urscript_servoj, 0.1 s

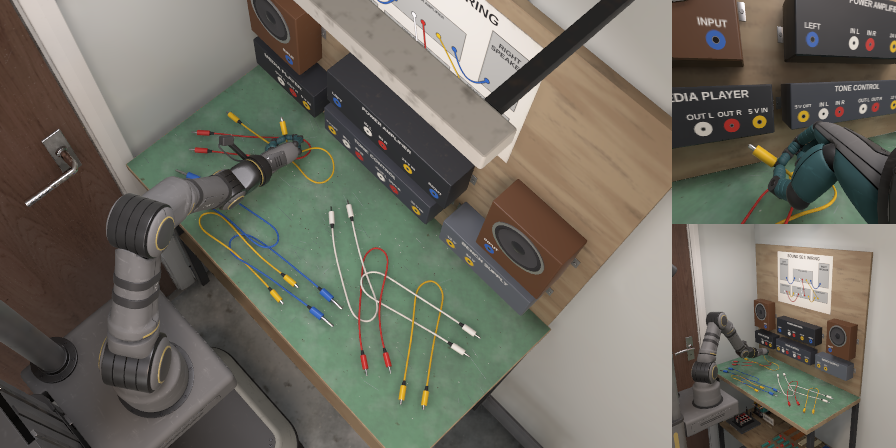R joints -36 33 -11 115 34 -36 42, 580 204 83, 58 53 -62, 77 -61 19, 0, tips 15 30 91, 16 42 92, 6 38 53. Torso joints 539. Base. Camera 93 -473 1593, 26 28 -92, 73 -68 0
servoj([-0.6331, 0.5705, -0.1947, 2.0079, 0.5901, -0.6243, 0.7344])
rq_move(255)
set_thumb([0.015, 0.030, 0.091])
set_index([0.016, 0.042, 0.092])
set_middle([0.006, 0.038, 0.053])
set_torso([0.539])
set_base([0.000, 0.000, 0.0000])

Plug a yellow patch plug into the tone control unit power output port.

servoj([-0.7944, 0.5486, -0.3213, 1.9641, 1.0773, -0.5284, 0.4278])
set_thumb([0.017, 0.048, 0.079])
set_index([0.020, 0.025, 0.078])
set_base([0.000, 0.000, 0.0001])
